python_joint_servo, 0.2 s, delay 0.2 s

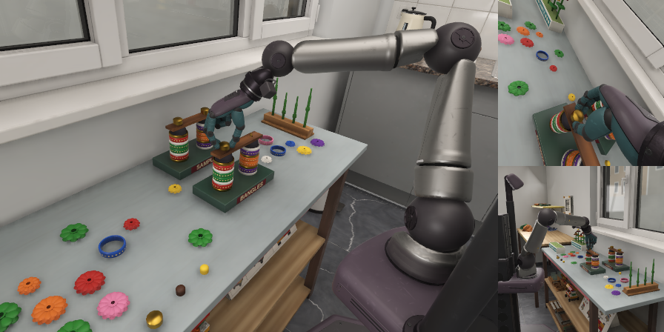R joints 38 36 83 97 -29 45 -12, 488 243 161, -1 -1 -100, 52 85 -1, 21, tips 14 29 124, 24 65 125, 6 64 124, -9 41 58, -21 40 52. Torso joints 468. Base. Camera -120 596 536, 69 -49 -53, -54 -84 8
arm.servo_j([0.659, 0.623, 1.448, 1.687, -0.509, 0.781, -0.203])
arm.gripper.move(0.021)
arm.move_thumb(0.014, 0.029, 0.124)
arm.move_index(0.024, 0.065, 0.125)
arm.move_middle(0.006, 0.064, 0.124)
arm.move_ring(-0.009, 0.041, 0.058)
arm.move_little(-0.021, 0.040, 0.052)
torso.move(0.468)
base.move(0.000, 0.000, 0.000)

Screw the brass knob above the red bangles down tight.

arm.servo_j([0.238, 0.241, 0.959, 1.768, -0.736, 0.766, 0.918])
arm.gripper.move(0.006)
arm.move_thumb(0.018, 0.046, 0.119)
arm.move_index(0.023, 0.058, 0.123)
arm.move_middle(0.006, 0.061, 0.123)
arm.move_ring(-0.010, 0.042, 0.056)
arm.move_little(-0.021, 0.041, 0.051)
torso.move(0.467)
